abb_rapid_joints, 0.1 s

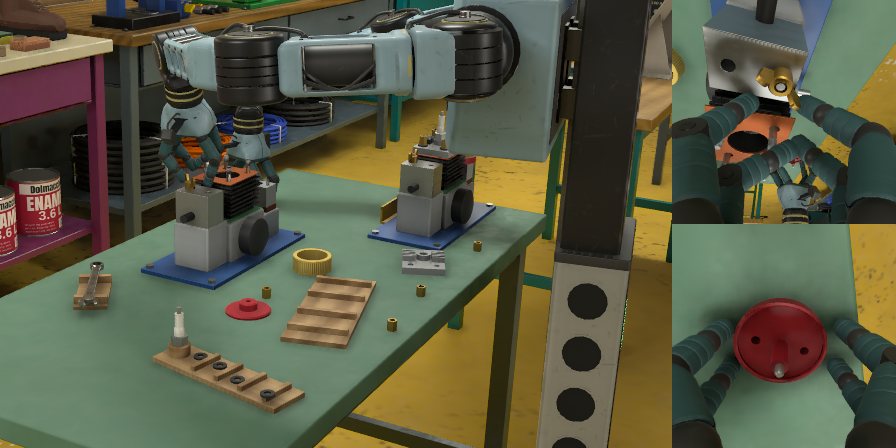R joints 74 35 -97 52 89 -69 46, 585 -315 14, 0 0 -100, 89 -46 0, 75, tips 18 -46 131, 19 46 131, -19 45 131, -19 -46 131. L joints 86 23 -92 76 -82 71 52, 546 20 159, 1 -31 -95, 100 3 0, 27, tips 19 16 129, 19 -27 133, -19 4 122, -19 13 130. Torso joints 707. Base. Camera -154 1585 648, 27 -91 -32, -96 -29 3
T_ROB_R: MoveAbsJ [74.0,34.9,-96.6,52.0,88.8,-69.4,45.6], vmax, fine, tool0;
T_ROB_R: g_MoveTo 75.1;
T_ROB_R: Set_thumb [18.3,-45.7,130.7];
T_ROB_R: Set_index [18.6,45.6,131.0];
T_ROB_R: Set_middle [-18.6,45.1,131.0];
T_ROB_R: Set_ring [-18.6,-46.2,131.3];
T_ROB_L: MoveAbsJ [85.8,23.3,-91.9,75.8,-81.7,70.7,51.8], vmax, fine, tool0;
T_ROB_L: g_MoveTo 26.7;
T_ROB_L: Set_thumb [18.9,16.0,129.3];
T_ROB_L: Set_index [18.6,-27.0,133.1];
T_ROB_L: Set_middle [-18.6,4.1,122.2];
T_ROB_L: Set_ring [-18.6,12.9,129.9];
Set_torso [707.4];
Set_base [0.0,0.0,0.0];

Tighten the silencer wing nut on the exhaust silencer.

T_ROB_R: MoveAbsJ [74.1,34.9,-96.7,52.4,88.7,-69.5,46.1], vmax, fine, tool0;
T_ROB_R: g_MoveTo 75.6;
T_ROB_R: Set_thumb [18.3,-45.6,130.6];
T_ROB_R: Set_index [18.6,45.9,131.0];
T_ROB_R: Set_middle [-18.6,46.0,131.1];
T_ROB_R: Set_ring [-18.6,-46.5,131.3];
T_ROB_L: MoveAbsJ [84.9,18.9,-90.2,66.1,-77.2,82.2,12.2], vmax, fine, tool0;
T_ROB_L: g_MoveTo 0.0;
T_ROB_L: Set_thumb [18.5,8.6,127.2];
T_ROB_L: Set_index [18.6,-2.8,124.5];
T_ROB_L: Set_middle [-18.6,-0.5,125.4];
T_ROB_L: Set_ring [-18.6,-0.1,124.9];
Set_base [-0.1,-0.1,0.1];
